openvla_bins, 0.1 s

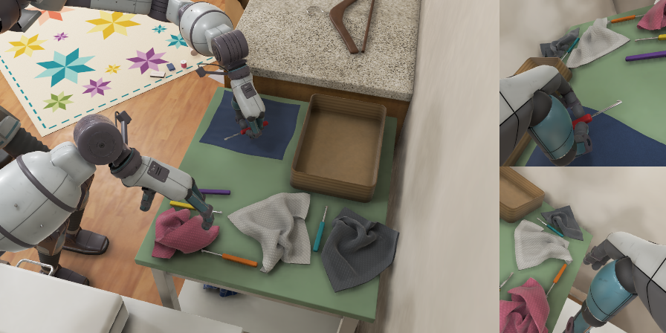R -161 97 1065, 1 65 76, 97 17 -16, 119, tips 21 -14 152, 30 130 154, 6 130 155. L -5 -101 1442, 0 66 75, -58 -61 54, 1, tips 24 -42 133, 27 -71 135, 9 -55 80. Camera 1079, -1 -65 -76

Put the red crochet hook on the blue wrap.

128 128 128 128 128 128 255 128 128 128 128 128 128 128 128 128 128 123 132 128 120 119 0 128 128 128 128 128 128 128 128 128
